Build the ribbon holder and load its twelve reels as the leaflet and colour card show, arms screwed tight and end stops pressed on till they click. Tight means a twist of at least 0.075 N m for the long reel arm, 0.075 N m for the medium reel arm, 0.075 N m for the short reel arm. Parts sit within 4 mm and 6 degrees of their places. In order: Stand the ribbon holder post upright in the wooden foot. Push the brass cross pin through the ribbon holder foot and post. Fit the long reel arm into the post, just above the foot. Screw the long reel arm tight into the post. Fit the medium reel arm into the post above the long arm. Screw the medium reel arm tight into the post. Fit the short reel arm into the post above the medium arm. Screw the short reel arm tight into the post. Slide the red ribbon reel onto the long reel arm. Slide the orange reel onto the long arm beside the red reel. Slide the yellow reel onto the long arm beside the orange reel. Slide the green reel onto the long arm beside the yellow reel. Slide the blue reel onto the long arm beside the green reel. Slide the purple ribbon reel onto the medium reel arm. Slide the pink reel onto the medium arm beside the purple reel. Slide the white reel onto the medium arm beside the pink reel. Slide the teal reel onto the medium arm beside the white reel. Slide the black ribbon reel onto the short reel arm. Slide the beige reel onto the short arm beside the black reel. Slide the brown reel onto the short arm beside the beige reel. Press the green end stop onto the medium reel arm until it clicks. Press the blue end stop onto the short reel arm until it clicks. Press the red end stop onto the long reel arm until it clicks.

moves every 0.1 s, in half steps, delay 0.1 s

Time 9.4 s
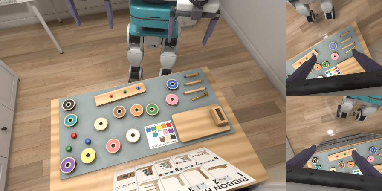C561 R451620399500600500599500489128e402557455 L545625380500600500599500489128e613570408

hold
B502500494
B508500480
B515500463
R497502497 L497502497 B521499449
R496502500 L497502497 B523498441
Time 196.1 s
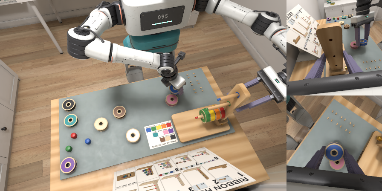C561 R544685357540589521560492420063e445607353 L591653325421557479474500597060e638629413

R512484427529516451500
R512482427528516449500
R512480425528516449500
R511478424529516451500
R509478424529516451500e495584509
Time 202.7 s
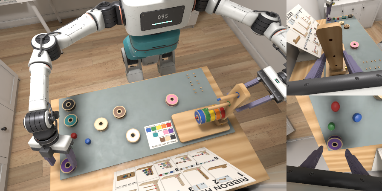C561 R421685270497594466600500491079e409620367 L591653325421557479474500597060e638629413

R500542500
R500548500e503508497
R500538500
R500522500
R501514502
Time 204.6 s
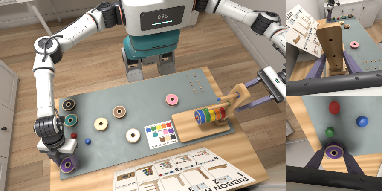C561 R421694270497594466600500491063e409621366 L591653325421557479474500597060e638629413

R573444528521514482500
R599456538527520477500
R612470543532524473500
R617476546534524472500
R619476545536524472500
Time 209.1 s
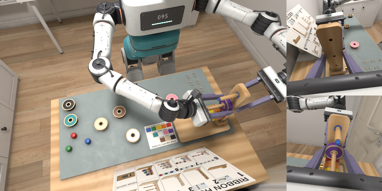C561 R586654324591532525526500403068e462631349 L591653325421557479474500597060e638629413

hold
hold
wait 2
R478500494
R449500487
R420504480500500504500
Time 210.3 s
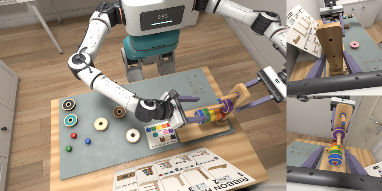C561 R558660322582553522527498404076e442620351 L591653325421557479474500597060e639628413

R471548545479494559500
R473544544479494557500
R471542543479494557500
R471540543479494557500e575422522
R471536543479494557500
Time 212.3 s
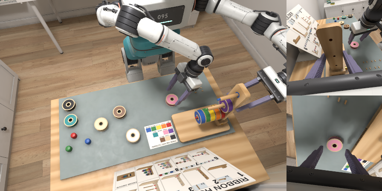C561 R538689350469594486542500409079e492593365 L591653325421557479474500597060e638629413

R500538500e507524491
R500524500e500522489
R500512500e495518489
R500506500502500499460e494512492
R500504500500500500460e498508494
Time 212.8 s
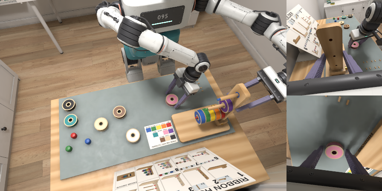C561 R538696350469594486542500409079e492599362 L591653325421557479474500597060e638629413

R500504500500500500460
hold
hold
R500500500500500500460
R500500500500500500490
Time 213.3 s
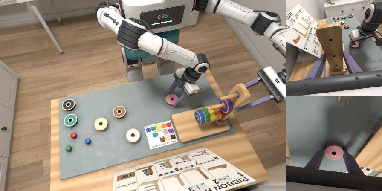C561 R538697350469594486542500409061e492600362 L591653325421557479474500597060e638629413

R500500500500500500490
R500500500500500500490
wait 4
R502476499
R503454497500500496500
R506442484507502482500
R511442474514504466500
R515452463518504455500
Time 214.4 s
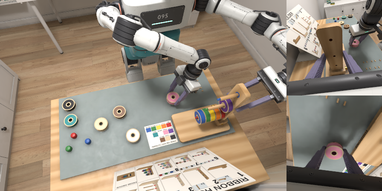C561 R539686347482598491541499409061e481594360 L591653325421557479474500597060e638629413

R519462459520504450500
R521466456521506447500
R521466458520506446500
R519464459520506446500e404546484
R521462456520506446500e417550490
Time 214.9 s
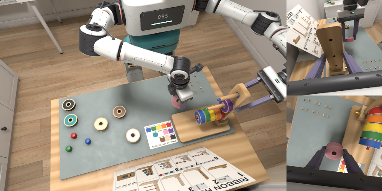C561 R544677337526596508536498407061e453603353 L591653325421557479474500597060e638629413

R520458455520504446500
R518456455518504446500
R516456456518506446500
R516456456520506446500
R515456454520506446500
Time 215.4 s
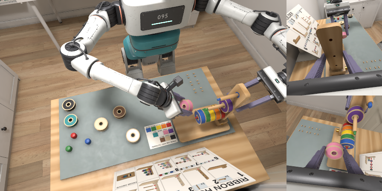C561 R549665325570569521530498405061e438621351 L591653325421557479474500597060e638629413

R514458457519506448500
R518464466515504459500
R524472479511504469500
R533484495506502482500
R532494504
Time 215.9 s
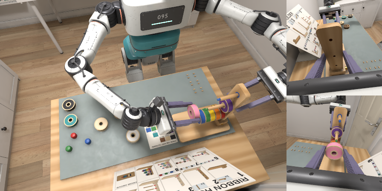C561 R554655316591534525526501403061e440635351 L591653325421557479474500597060e638629413

R521498504
R507500501
R500500500502500499500
hold
R501500502500500500500
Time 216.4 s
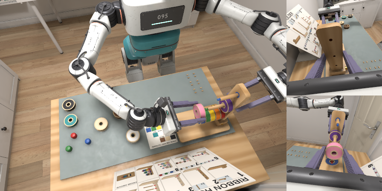C561 R558655316591532525526501403061e442635351 L591653325421557479474500597060e638629413

hold
hold
R512500503
R527498506499500498500
R533498510
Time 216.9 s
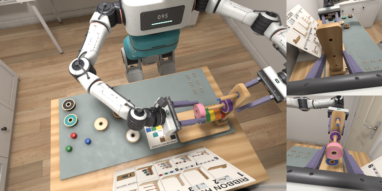C561 R560654317591532525526501403061e443635350 L591653325421557479474500597060e638629413

R532500508
R535500511
R544498512e525490498
R551498513500502500500
R555498516
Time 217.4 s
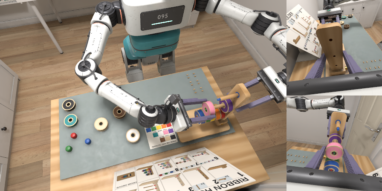C561 R572654320592532525526500403061e451634349 L591653325421557479474500597060e638629413

R547500513
R536498508
R519498505
R507498501500500500515
R503500501
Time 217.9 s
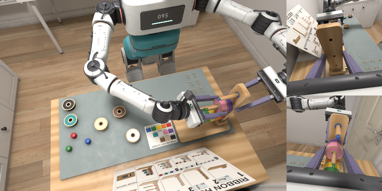C561 R580654322592532524526500403061e457634349 L591653325421557479474500597060e639629413

R503500501
R503500501
hold
hold
hold
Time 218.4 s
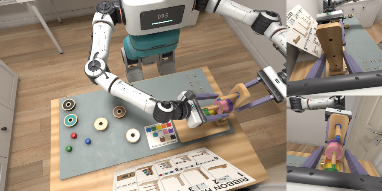C561 R581654322592532524526500403076e457634349 L591653325421557479474500597060e639629413

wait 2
R477500492
R451502486
R422506479500500504500
R402512474499502513500
R390522471497504528500
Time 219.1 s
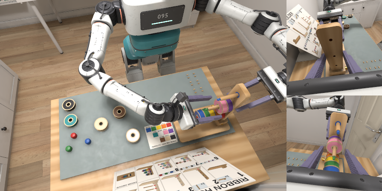C561 R568655319591534524525501403076e446633350 L591653325421557479474500597060e638629413

R389534474496506541500
R399542478496508552500e470430506
R409546480497508558500e489424509
R412544481495508561500
R412544481494510561503
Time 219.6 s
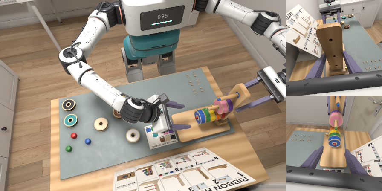C561 R540665313570570516516506402076e438616352 L591653325421557479474500597060e638629413

R409542480494510561500
R407540481495510561500
R407538481495510561500
R407538481494510561500
R407536481494508561500e554474499
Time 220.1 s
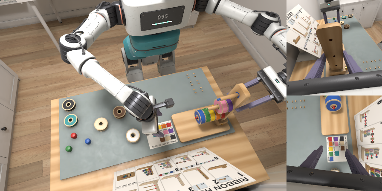C561 R515676308522597508502507400079e445605353 L591653325421557479474500597060e638629413

R408532483495508561500e558480499
R415528484496508556500
R425524488495508550500
R447518492496506536500
R467510494497504523500
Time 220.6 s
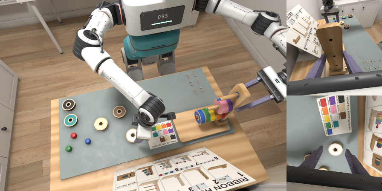C561 R492684304473596504492502400079e458604352 L591653325421557479474500597060e638629413

R483504496
hold
hold
hold
R503516501
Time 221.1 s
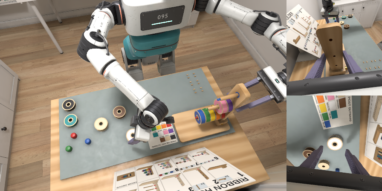C561 R489684303466594503491500400079e459604352 L591653325421557479474500597060e638629413

R503532501
R500544500
R499546498e498536490
R500540500
R500526500
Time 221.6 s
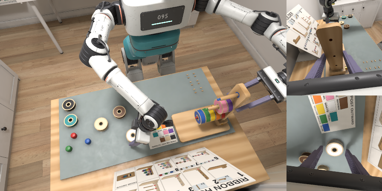C561 R489695303466594504491500400079e459611350 L591653325421557479474500597060e638629413

R500512500498498501500
R500506500500498500460
R500504500500500500460
R500502500500500500460
hold
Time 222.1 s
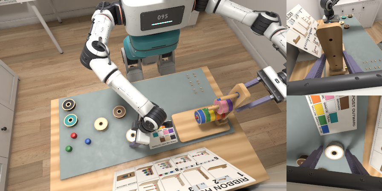C561 R489697303466594503491500400079e460612350 L591653325421557479474500597060e638629413

R500500500
R500500500500502500460
R500500500500502500490
R500500500500500500490
R500500500500500500490
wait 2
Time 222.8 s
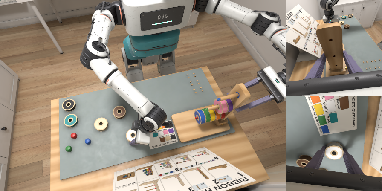C561 R489697303466594503491500400061e460612350 L591653325421557479474500597060e638629413

R500478500
R507454501500498496500
R530440504502496480500
R551442508504494464500
R568452512506492452500
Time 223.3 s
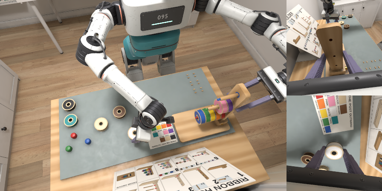C561 R495686304480598503494502400061e454606352 L591653325421557479474500597060e638629413

R581462516507490445500
R585464516505490441500
R584464514505490441500
R582462515507490440500
R583462517507490440500
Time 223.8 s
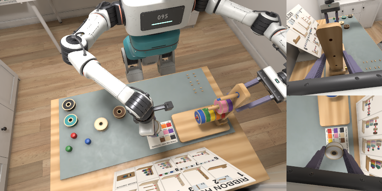C561 R517675308532594509506507400061e441610353 L591653325421557479474500597060e638629413

R583460517507490440500e468540501
R581458517505490441500e474542500
R579454516505490441500e480550500
R577454517507490440500e490558498
R574454516505492441500
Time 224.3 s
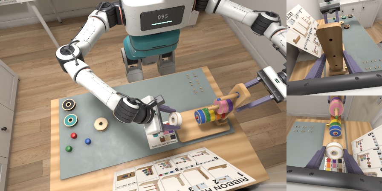C561 R541662313578559520521505402061e435623352 L591653325421557479474500597060e638629413

R570456516505492446500
R560464513505494456500
R553476512504496470500
R546486511502498484500
R540494511499498494500
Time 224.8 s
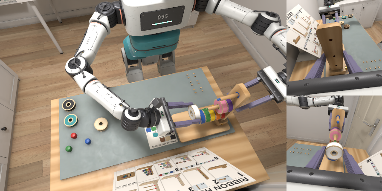C561 R555655316591533525526501403061e440635351 L591653325421557479474500597060e638629413

R522498506499500498500
hold
hold
hold
hold
R515502504
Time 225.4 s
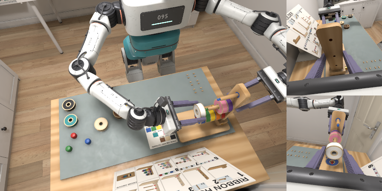C561 R558654317591532525526500403061e441635351 L591653325421557479474500597060e638629413

R529502507
R534502509
R532500508
R537498510
R544498512
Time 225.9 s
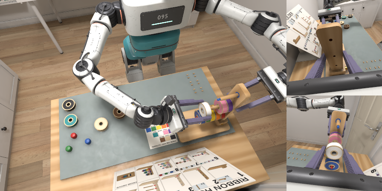C561 R566655319591532525526500403061e447635350 L591653325421557479474500597060e638629413

R544500512
R537500510
R522500506
R510500502500500500515
R503500501
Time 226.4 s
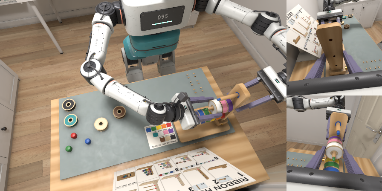C561 R575654321591533524526500403061e453635349 L591653325421557479474500597060e638629413

R503500501
hold
hold
hold
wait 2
R478500494
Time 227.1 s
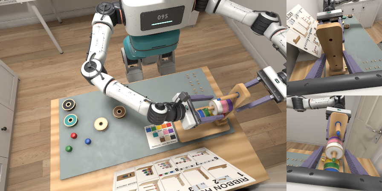C561 R575654321591533525526500403076e453635349 L591653325421557479474500597060e638629413

R451502488
R423506483502504504500e438490507
R403510483503506512500
R388516487505510522500
R379524493508514529500
